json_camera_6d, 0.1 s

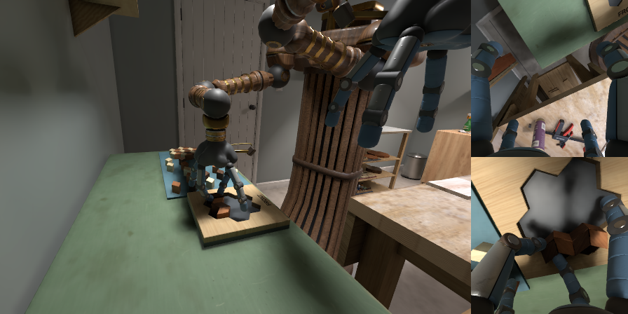R -65 118 692, -4 95 31, -64 22 -74, 23, tips 0 -21 178, 116 0 177, 0 22 178, -116 0 177. L 245 -43 315, -4 95 30, -59 -27 76, 195, tips 0 110 179, 110 0 179, 0 -110 179, -110 0 179. Base. Camera 377, 4 -95 -30
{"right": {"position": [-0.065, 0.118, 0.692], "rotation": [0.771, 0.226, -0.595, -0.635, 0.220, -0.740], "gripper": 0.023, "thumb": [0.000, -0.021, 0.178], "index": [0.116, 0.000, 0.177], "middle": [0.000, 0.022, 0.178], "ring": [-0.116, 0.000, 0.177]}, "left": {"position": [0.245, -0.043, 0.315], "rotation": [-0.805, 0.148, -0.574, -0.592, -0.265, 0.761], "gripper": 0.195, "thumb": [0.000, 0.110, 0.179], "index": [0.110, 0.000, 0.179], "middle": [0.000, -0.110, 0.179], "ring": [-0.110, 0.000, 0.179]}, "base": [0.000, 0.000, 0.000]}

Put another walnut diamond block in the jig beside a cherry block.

{"right": {"position": [-0.065, 0.121, 0.694], "rotation": [0.771, 0.226, -0.595, -0.636, 0.219, -0.740], "gripper": 0.008, "thumb": [0.000, -0.010, 0.172], "index": [0.116, 0.000, 0.177], "middle": [0.000, 0.007, 0.171], "ring": [-0.116, 0.000, 0.177]}, "left": {"position": [0.245, -0.043, 0.315], "rotation": [-0.805, 0.147, -0.575, -0.592, -0.265, 0.762], "gripper": 0.195, "thumb": [0.000, 0.110, 0.179], "index": [0.110, 0.000, 0.179], "middle": [0.000, -0.110, 0.179], "ring": [-0.110, 0.000, 0.179]}, "base": [0.000, 0.000, 0.000]}
